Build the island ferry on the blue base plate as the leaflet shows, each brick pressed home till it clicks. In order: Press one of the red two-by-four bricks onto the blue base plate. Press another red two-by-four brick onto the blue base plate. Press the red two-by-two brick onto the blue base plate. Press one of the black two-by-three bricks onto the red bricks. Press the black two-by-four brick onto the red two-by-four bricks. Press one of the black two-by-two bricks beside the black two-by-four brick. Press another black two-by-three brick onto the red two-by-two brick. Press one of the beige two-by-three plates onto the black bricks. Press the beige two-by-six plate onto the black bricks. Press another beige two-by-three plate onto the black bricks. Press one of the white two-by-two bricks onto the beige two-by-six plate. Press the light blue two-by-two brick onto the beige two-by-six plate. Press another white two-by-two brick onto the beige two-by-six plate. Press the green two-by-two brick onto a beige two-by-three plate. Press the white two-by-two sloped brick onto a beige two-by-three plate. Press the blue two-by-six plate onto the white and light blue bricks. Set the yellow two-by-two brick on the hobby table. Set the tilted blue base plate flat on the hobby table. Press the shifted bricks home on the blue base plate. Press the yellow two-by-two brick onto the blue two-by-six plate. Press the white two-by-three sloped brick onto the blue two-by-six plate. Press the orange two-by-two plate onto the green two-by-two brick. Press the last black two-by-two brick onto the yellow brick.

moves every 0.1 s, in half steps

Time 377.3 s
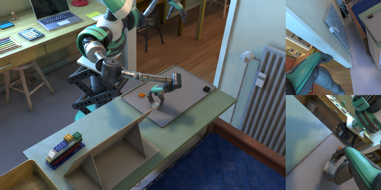C540 R519771558500600500422500562041t515518624i524575625m506575625r490540566l479539559e461708544 L558728734501600500408501538096t515512623i521394624m504394625r487393622l472396602e495748771

R498522499t500502500i500498500m501497500
R500512500t500505500i500496500m501495500
Ri500496500m500495500
Rt500504500i500496500m500495500
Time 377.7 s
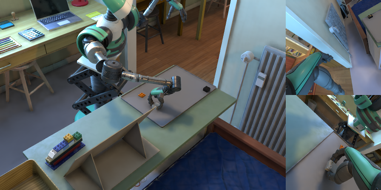C540 R519775558500600500422500562034t515522624i524572625m507571625r490540566l479539559e462709544 L558728734501600500408501538096t515512623i521394624m504394625r487393622l472396602e495748771

Rt500503500i500496500m500495500
Rt500503500i500496500m500495500
Rt500499500i500496500m500499500
Ri500496500
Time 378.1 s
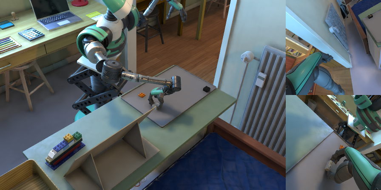C540 R519775558500600500422500562029t515523624i524568625m506567626r490540566l479539559e462709544 L558728734501600500408501538096t515512623i521394624m504394625r487393622l472396602e495748771

Rt500506499i500498500m500496499
R499498498t502521495i499493498m499490496r500501498l500501498
R499482498t503532490i498488496m499485494r500500497l501500497
R496462499499502498500t503534488i498485495m499483493
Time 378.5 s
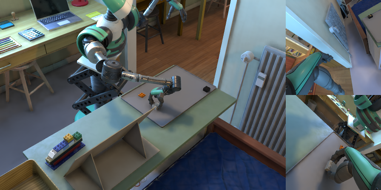C540 R519773558500600500422500562026t515525624i524567625m506566625r490541564l479539558e461709544 L558728734501600500408501538096t515512623i521394624m504394625r487393622l472396602e495748771

R480446496499508498500i498484495r500500497l501500497
R462440486500514500500m499482493r500500497
R455454482501524502500l500500498
R455472484501534502500t503533487r500500497l500500498e440490481
